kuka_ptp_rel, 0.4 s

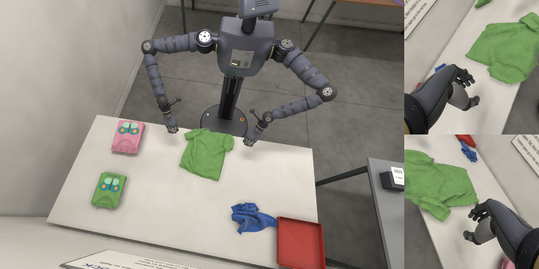R joints 69 80 -105 103 87 -19 -14, 453 -372 143, 0 0 -100, 83 56 0, 35, tips 15 22 124, 21 72 126, 4 72 125, -13 72 122, -28 74 109. L joints 86 46 -126 114 25 -34 71, 464 137 143, 0 0 -100, -81 59 0, 35, tips 15 -22 124, 21 -72 125, 4 -72 125, -12 -72 122, -27 -74 109. Torso joints 825. Base. Camera 1002 -98 1298, -41 -6 -91, -16 99 1

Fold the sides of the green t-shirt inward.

R: PTP_REL {A1 -0.86, A2 -0.90, A3 0.55, A4 4.71, A5 -12.05, A6 -0.77, A7 11.52}
R: GRIP(35.0)
L: PTP_REL {A1 -0.86, A2 -8.65, A3 3.43, A4 -6.51, A5 5.02, A6 -2.62, A7 1.52}
L: GRIP(31.1)
L: SET_thumb({thumb_x 0.4, thumb_y -4.2, thumb_z -0.5})
L: SET_index({index_x 0.0, index_y 2.6, index_z -0.5})
L: SET_middle({middle_x 0.0, middle_y 1.0, middle_z -0.5})
L: SET_ring({ring_x 0.0, ring_y 2.9, ring_z 0.0})
L: SET_little({little_x -0.1, little_y 1.4, little_z 0.0})
